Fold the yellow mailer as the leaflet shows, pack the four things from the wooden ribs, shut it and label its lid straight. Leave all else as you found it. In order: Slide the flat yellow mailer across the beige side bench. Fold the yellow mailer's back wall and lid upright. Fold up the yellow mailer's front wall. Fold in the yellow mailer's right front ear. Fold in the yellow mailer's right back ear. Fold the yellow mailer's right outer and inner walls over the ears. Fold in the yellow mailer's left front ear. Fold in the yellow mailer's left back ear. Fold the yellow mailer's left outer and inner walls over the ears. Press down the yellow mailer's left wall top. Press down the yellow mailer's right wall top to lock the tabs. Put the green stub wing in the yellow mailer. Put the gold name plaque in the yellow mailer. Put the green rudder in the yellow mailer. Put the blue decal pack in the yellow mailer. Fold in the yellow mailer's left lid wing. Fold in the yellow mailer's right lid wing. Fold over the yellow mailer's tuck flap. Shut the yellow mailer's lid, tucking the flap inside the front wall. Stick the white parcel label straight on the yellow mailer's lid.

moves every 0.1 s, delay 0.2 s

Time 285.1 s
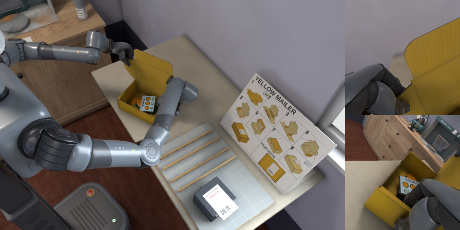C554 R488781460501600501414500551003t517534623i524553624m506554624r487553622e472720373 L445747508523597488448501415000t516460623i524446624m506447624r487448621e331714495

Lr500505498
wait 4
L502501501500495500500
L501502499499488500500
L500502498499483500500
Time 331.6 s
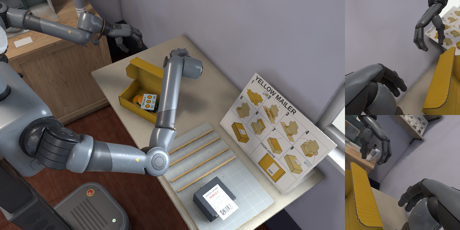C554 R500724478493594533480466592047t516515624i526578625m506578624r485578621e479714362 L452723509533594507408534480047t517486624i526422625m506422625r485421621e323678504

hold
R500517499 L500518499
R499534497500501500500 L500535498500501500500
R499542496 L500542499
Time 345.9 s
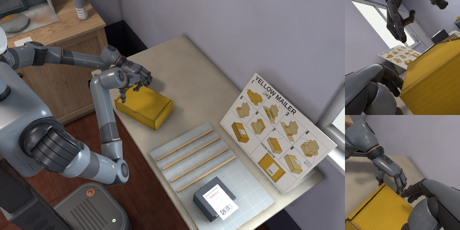C554 R449752468500600500548500587096t517490622i529604624m506604625r487541581e442744366 L458779503547584473427554541047t516486623i526422624m506422625r485421621e349717493

Rt500506502i500497501m500499500
R509498487501499500500t500512502i499490501m500493500 L497491509
R522495468502498499500i499485501m500488500 L492479520501499502500
R529493457503498498500t500511500i499488500m500489500e509501454 L484473519503498506500
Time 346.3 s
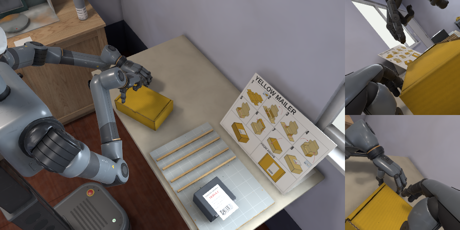C554 R449752468500600500548500588096t517489623i529604624m506606625r487540567e442744366 L458779503547584473427554541047t516486623i526422624m506422625r485421621e349717493

R531493454503497498500t500510500i499489500m500489500 L478475508505496510500
R531493454503497499500t500510500i499488500m500489500 L473477502505494513500
R530493456503498499500t500512500i499488500m500488500 L472479500505494514500
R530494456503498498500t500512500i499489500m500488500 L472479500506494515500
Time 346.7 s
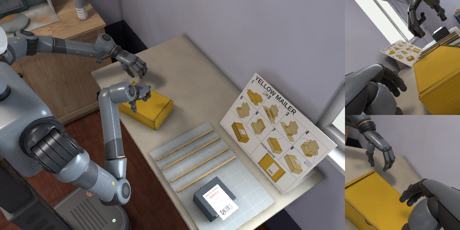C554 R462749449502600505545495589069t517504624i527587625m506592625r487540567e445744349 L450768509539590480419544540047t516486623i526422624m506422625r485421621e341708499

R531494456503497498500t500510500i500495500m500488500 L473480500506495515500
R531494455503497498500t500509500i500495500m500489500 L473479500506495514500
R531494455503498499500t500502500i500496500m500494500 L473480499505494514500
R530494456503498499500t500503500m500497500 L481486500504496510500
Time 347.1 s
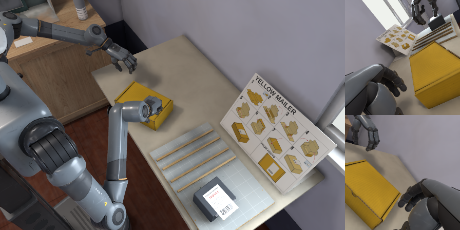C554 R473747432504599510542490590045t517516624i526576625m506579625r487540567e443741328 L439761510522597491410524536047t516486623i526422624m506422625r485421621e330689504

R530494456502498498500t500502499m500498499 L492494500501499505500
R531495456502498498500t500500499m500499500e484488473
R532496457503498499500t500501500e484490478
R531498456503498499500e486490481 L501500501500500500500
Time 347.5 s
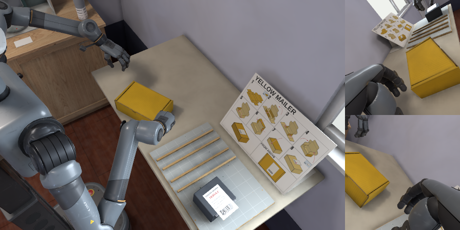C554 R486744413506599515538484591035t517520624i526572625m506572625r487540567e437735311 L431755510509600498406509532047t516486623i526422624m506422625r485421621e326677504

R531499455503497499500e489491484
R531500455503497499500
R531501455503498499500
R531502456503498499500 L500500500
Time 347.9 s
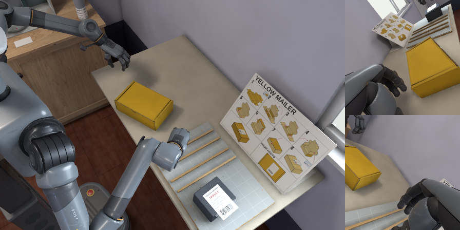C554 R501743391507598521533478592034t517521624i526572625m506572625r487540567e430731302 L431755511508600497406509532047t516486623i526422624m506422625r485421621e326677504

R531502456503498499500
R531502456503498499500
R531502455503497499500
R531502455503497499500
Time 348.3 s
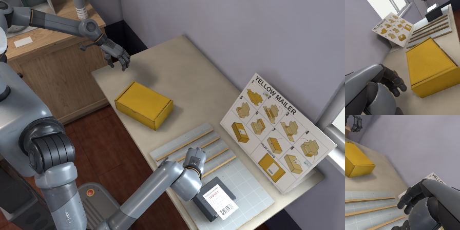C554 R515743371508596526530473591034t517521624i526572625m506572625r487540567e429728299 L431755511508600497406509532047t516486623i526422624m506422625r485421621e326677504

R531502456503498499500
R531502456502498499500
R531502456502498499500
R531502456503498499500
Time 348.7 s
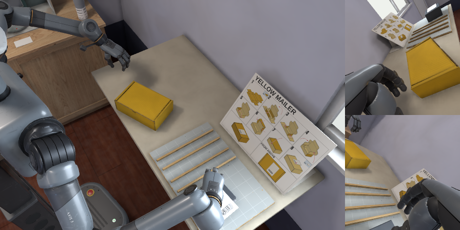C554 R528744352509594532526467591034t517521624i526572625m506572625r487540567e435726299 L431755511508600497406509532047t516486623i526422624m506422625r485421621e326677504

R530502456503497499500
R521501469502498500500
R509500488
R501500498
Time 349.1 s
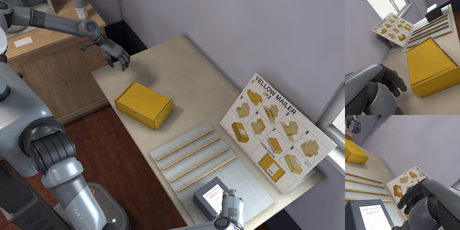C554 R539745335509593536522463590034t517521624i526572625m506572625r487540567e447720301 L431755511508600497406509532047t516486623i526422624m506422625r485421621e326677504

hold
hold
hold
hold
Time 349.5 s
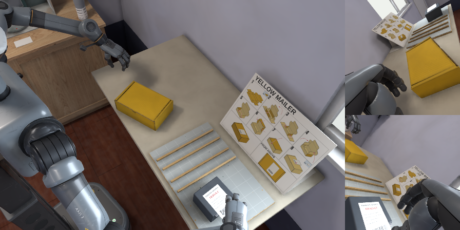C554 R542744331508593537522462590034t517521624i526572625m506572625r487540567e449719301 L431755511508600497406509532047t516486623i526422624m506422625r485421621e326677504

R500501499 L501500499
hold
hold
R499509497507500498500
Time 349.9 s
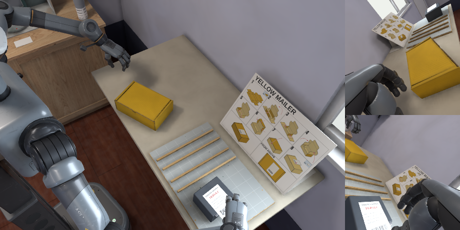C554 R542745331508593536522463590034t517521624i526572625m506572625r487540567e449719301 L431755510508600497406509532047t516486623i526422624m506422625r485421621e326677504

R499519493514500497500
R499524492517500496500
R499523492517500496500
R498523493517500496500
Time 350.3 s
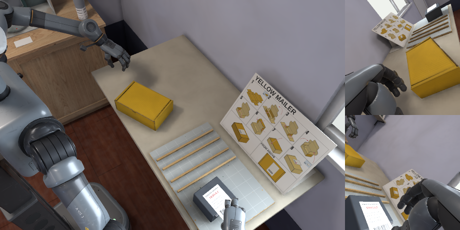C554 R541750330511587548520450584034t517521624i526572625m506572625r487540567e449721303 L431755510508600497406509532047t516486623i526422624m506422625r485421621e326677504

R498524495516500497500
R499528499511500498500 L500500500
R501531504507500498500
R502524510
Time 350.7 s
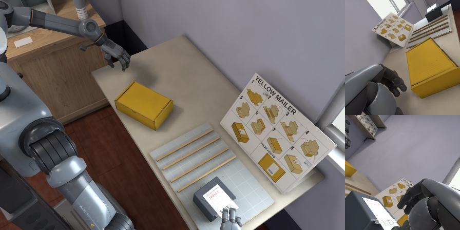C554 R541760328516571568517430569034t517521624i526572625m506572625r487540567e453724309 L431755510508600497406509532047t516486623i526422624m506422625r485421621e326677504

R503512515
R503504516
R503501515
R502500509500500500500
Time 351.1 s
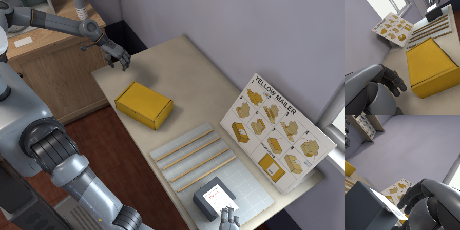C554 R542768333517568571516427566034t517521624i526572625m506572625r487540567e458723314 L431755510508600497406509532047t516486623i526422624m506422625r485421621e326677504

hold
hold
hold
hold
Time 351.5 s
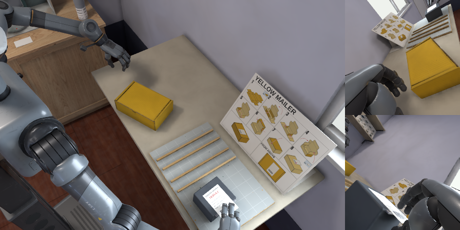C554 R543768336517568571516427566034t517521624i526572625m506572625r487540567e458725315 L431755510508600497406509532047t516486623i526422624m506422625r485421621e326677504

hold
R499499500
hold
R499499500
hold
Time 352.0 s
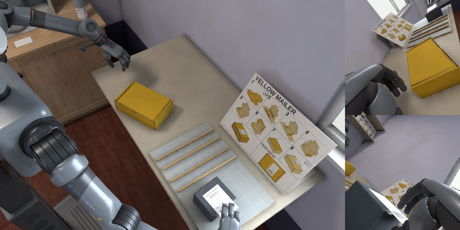C554 R542768336517568571516427566034t517521624i526572625m506572625r487540567e457725315 L431755510508600497406509532047t516486623i526422624m506422625r485421621e326677504

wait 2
Rt500505500i499494500m500494500
hold
Rt500505500i499494500m500494500
Rt500505500i499494500m500494500
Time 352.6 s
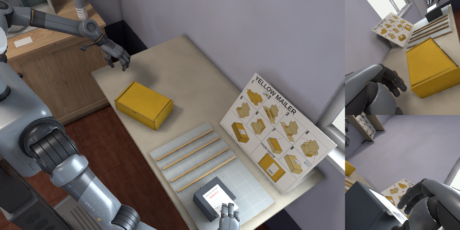C554 R542768336517568571516427566032t517522624i526571625m506571625r487540567e457726315 L431755510508600497406509532047t516486623i526422624m506422625r485421621e326677504

Ri499494500m500494500
Rt500504500i499494500m500494500
Rt500505500i499494500m500494500
Rt500505500i499494500m500494500
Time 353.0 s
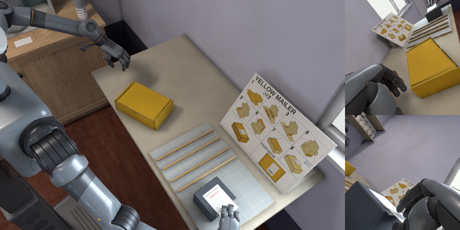C554 R542768336517568571516427566018t517528624i525563625m506563625r487540567e457726315 L431755510508600497406509532047t516486623i526422624m506422625r485421621e326677504

Rt500505500i499493500m500496500
Rt500505500i500498499m500499499
Rt500505500
Rt500501500i500496499m500498499
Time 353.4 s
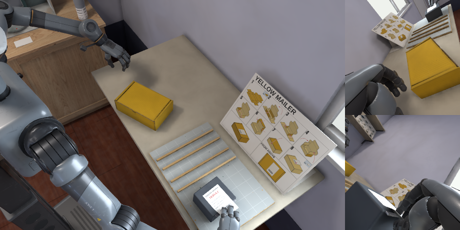C554 R542767336517568571516427566007t517534624i524557626m506558626r487540567e457726315 L431755510508600497406509532047t516486623i526422624m506422625r485421621e326677504

Rt500507497i499491498m500494498r500500499
Rt501513494i499487496m500490496r500500497
Rt502518493i499486495m500489495
R500502499t502518493r500500497
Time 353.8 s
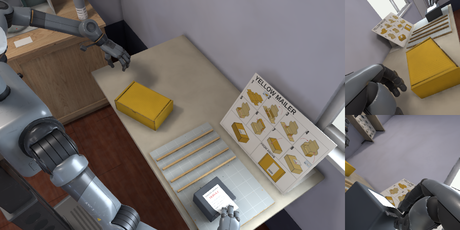C554 R542767336517568571516427566003t517537624i524556626m506557625r487540567e457726315 L431755510508600497406509532047t516486623i526422624m506422625r485421621e326677504

Rr500500497
Rr500500497
Rr500500497
Rr500500497
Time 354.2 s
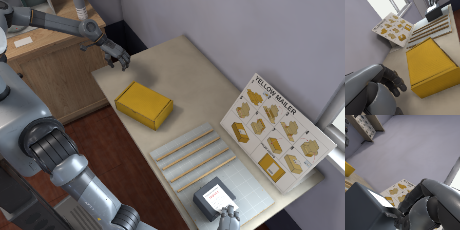C554 R542767336517568571516426566000t517538623i524554625m506555625r487540563e457725315 L431755510508600497406509532047t516486623i526422624m506422625r485421621e326677504

hold
Rr500501498
hold
hold
Rt501516494r500501498
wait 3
R502493496
R503483494
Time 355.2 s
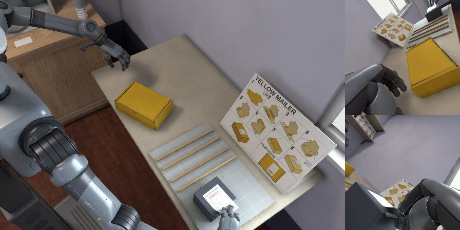C554 R542767336517568572516426566000t517538623i524554625m506555625r487542556e457725315 L431755510508600497406509532047t516486623i526422624m506422625r485421621e326677504

R503476493
R502474495t502511496i499490496m500497499r500501500
R502471498t502508497i499492497m500499500
R501467499t502509497
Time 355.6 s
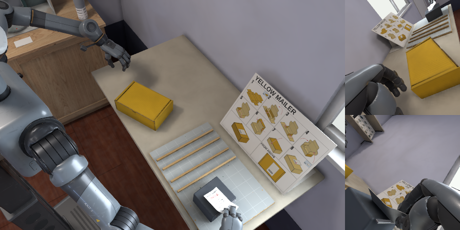C554 R543761334517568571516427566000t516540622i524552625m506551623r487542556e456725313 L431755510508600497406509532047t516486623i526422624m506422625r485421621e326677504

R499460501m500498499e491498489
R498457502e491497488
R498471502t502510496m500496498
Rt502512496i499492497
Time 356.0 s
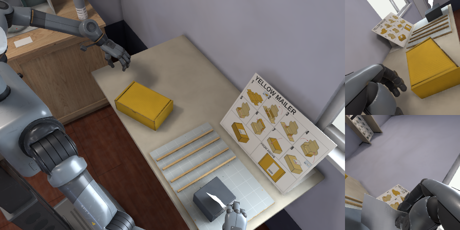C554 R544749334517568571516427567000t517540622i524551625m506552624r486543556e453725310 L431755510508600497406509532047t516486623i526422624m506422625r485421621e326677505

Rt502510496i499493497
R501501500t502509497m500497498
hold
hold
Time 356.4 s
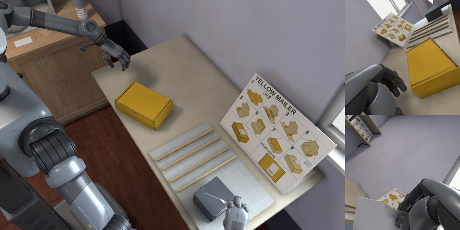C554 R543739335517568571516427567000t517540622i524551625m506552624r486543556e451724308 L431755510508600497406509532047t516486623i526422624m506422625r485421621e326677504

Re499496494
R500499500e497489485
Re496483480
Re497480480
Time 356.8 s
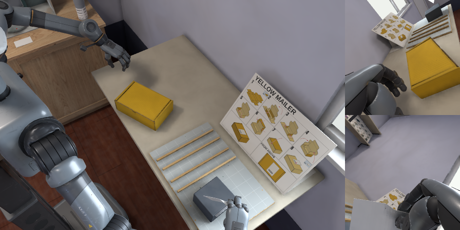C554 R544739335517568571516427566000t517540622i524551624m506552623r486543556e451724307 L431755510508600497406509532047t516486623i526422624m506422625r485421621e326677504

Re499479482
R493500510501501500500 L507501494501501502500
R481501529502503499500e470510489 L520504482502504506500
R473501542502505499500 L529506473503505509500
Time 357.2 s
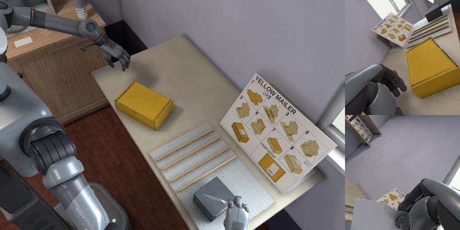C554 R544739334517568571516427566000t517540622i524551624m506552623r486543556e450715299 L431755510508600497406509532047t516486623i526422624m506422625r485421621e326677504

R471500546503506499500t502510497 L532506470504505510500
R470499546503506499500t503512496i499492496m500496498e462514495 L524504477503504508500
R470500546503505499500t503513495i499490496m500495498e466509496 L511501489
R469499546503505498500t503514494m500494497e470508498
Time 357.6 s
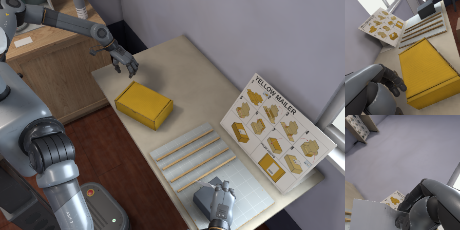C554 R534739350522566572519425563000t517540622i524551624m506552623r486543556e435721295 L441757500497600501408496538047t516486623i526422624m506422625r485421621e341674506

R468498546503505498500e473507500
R469499546503505499500i499489495m500494497e476504500
R471500546503505499500t502512496i499490496m500495498e481502499
R472501545503506499500t502510497i499491497m500496499e486499498
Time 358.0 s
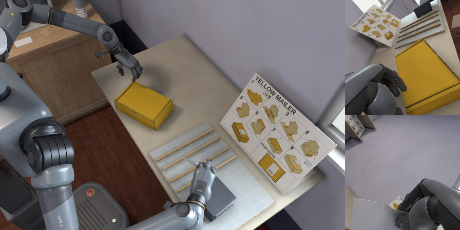C554 R521739371529563572523422559000t517540622i524551625m506552623r486543556e421724294 L444757497494600503408493539047t516486623i526422624m506422625r485421621e346674506

R472501545502507498500i499492497e492495495
R471500545502508497500t503512496i499491496m500496498e504485489
R470499546501509496500t503515495i499490496m500495497e526470481
R471500545500511495500t503516494i499490495m500494496e551460483
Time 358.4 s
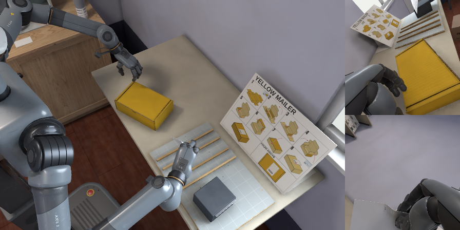C554 R510739391537560571527420554000t517539623i524551625m506552624r486543556e415723293 L444757497494600503408493539047t516486623i526422624m506422625r485421621e346674506

R472501543500513494500i499489495m500493497e557472498
R474505540498516494500i499488495
R474505540498517493500
R473504540497517492500
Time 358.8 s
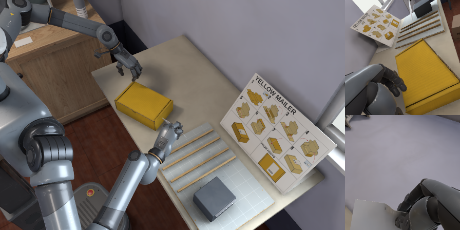C554 R499739408550557566529418549000t517540623i524551625m506552624r486543556e433710287 L444757497494600503408493539047t516486623i526422624m506422625r485421621e346674506

R473503541496517492500e490558549
R473504541497517493500
R473505542497517493500t503513496i499490496m500495497
R473504543497516493500t503511496i499491496m500496497
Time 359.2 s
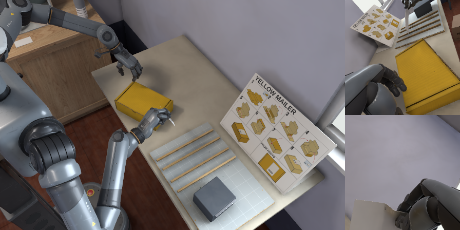C554 R487741428573552545532416544000t517540623i524551625m506551624r486543556e437730304 L444757497494600503408493539047t516486623i526422624m506422625r485421621e346674506

R473504543497516493500t503510497m500497498
R474504542497517493500t503512496i499490496m500495498
R473504543498517493500t503514495i499489496m500494497e496510572
R474504543498516493500t503516494i499488495m500493496e504500573
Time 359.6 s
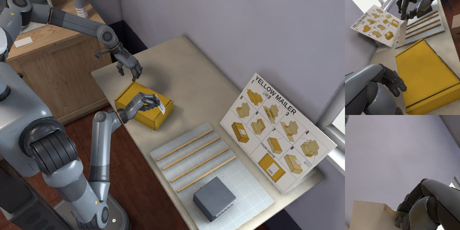C554 R478743444585546526534415540000t517540623i524551625m506552624r486543556e427747333 L444757497494600503408493539047t516486623i526422624m506422625r485421621e346674506

R476504543497516493500m500494497e495493573
R480503533498513495500e493491557
R489501515
R498501502499501500500
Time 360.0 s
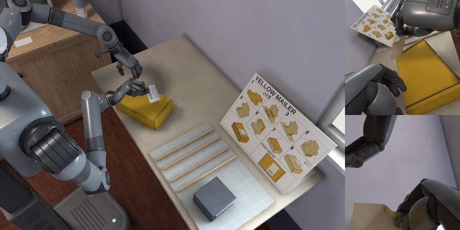C554 R466744464594534498533412534000t517540623i524550625m506551624r486543556e425749365 L444757498494600503408493539047t516486623i526422624m506422625r485421621e346674506

Rt502513495i499490496m500496498
Rt502510496i499492496m500497498
hold
hold
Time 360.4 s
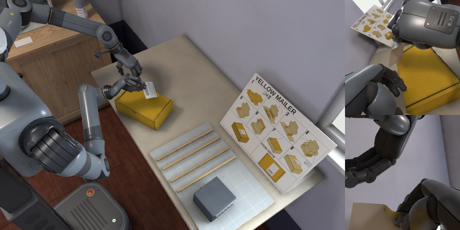C554 R463744468594532492533412534000t517540623i524550625m506551624r486543556e425747372 L444757497494600503408493539047t516486623i526422624m506422625r485421621e346674506

R500501501t502510497 L499501502
hold
hold
hold
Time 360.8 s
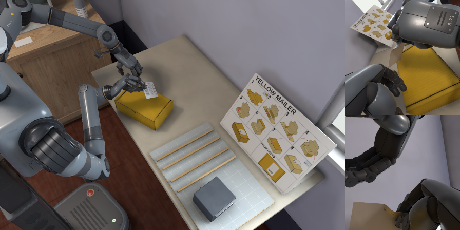C554 R463745468594532492533412534000t517540623i524551624m506551624r486543556e425747372 L444758498494600502408493539047t516486623i526422624m506422625r485421621e346674506

hold
R503507500500494500500
R505513500500489500500 L500500500
R503515498500490500500t502511496i499491497m500496498
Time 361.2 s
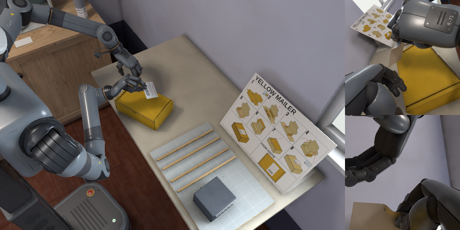C554 R463745468594532492533412534000t517540623i524551624m506552624r486543556e425747372 L444758498494600502408493539047t516486623i526422624m506422625r485421621e345674506

R498514496501494500500t502510497
R494515495500497500500
R491513496
R491513496
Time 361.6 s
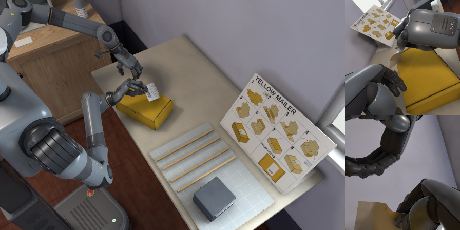C554 R464751467594532505529412537000t517539623i524551625m506551624r486543556e427748365 L444758498494600503408493539047t516486623i526422624m506422625r485421621e345674506

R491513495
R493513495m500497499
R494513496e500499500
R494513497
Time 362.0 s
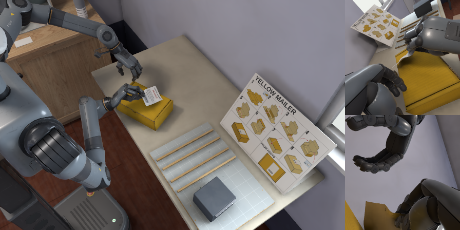C554 R460757466594532506528412538000t517539623i524550625m506551624r486543556e426749364 L444758498494600502408493539047t516486623i526422624m506422625r485421621e346674506

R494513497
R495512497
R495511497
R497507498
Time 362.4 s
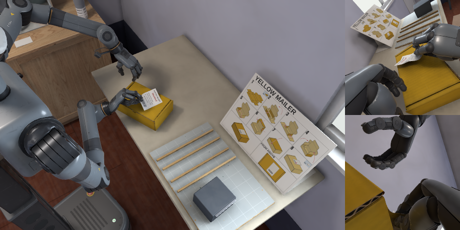C554 R458762464594532506528412538000t517539623i524550625m506551624r486543556e425749364 L444758498494600502408493539047t516486623i526422624m506422625r485421621e346674506

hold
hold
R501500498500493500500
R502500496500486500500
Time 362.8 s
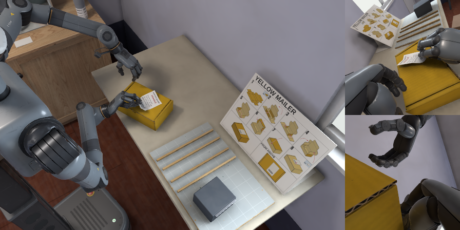C554 R456765463595532505528412538000t517539623i524550625m506551624r486543556e424749364 L444758498494600502408493539047t516486623i526422624m506422625r485421621e346674506

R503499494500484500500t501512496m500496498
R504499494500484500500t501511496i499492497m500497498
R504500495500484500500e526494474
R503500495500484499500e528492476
